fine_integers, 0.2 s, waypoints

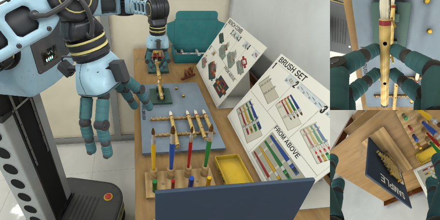R 409 -305 305, 26 0 -97, 33 94 9, 112, tips 19 -66 131, 19 66 131, -19 66 131, -19 -66 131. L 382 248 163, 0 0 -100, 97 25 0, 8, tips 19 12 130, 19 -12 130, -19 -12 130, -19 12 130. Base. Camera 532 -643 583, -11 81 -57, 99 14 2
40941,-30521,30524,4963,28370,662,11170,1857,-6587,13115,1857,6571,13121,-1857,6570,13121,-1857,-6572,13120,38181,24783,16281,19244,24751,-18,797,1856,1190,13010,1857,-1227,13041,-1857,-1218,13008,-1857,1204,13022,0,0,0

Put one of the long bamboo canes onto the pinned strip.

40950,-30532,30518,4966,28369,667,11170,1857,-6583,13116,1857,6567,13122,-1857,6567,13122,-1857,-6567,13122,38201,24812,15733,19269,24794,5,0,1856,473,12714,1857,73,12441,-1857,-22,12511,-1857,90,12520,-4,7,1
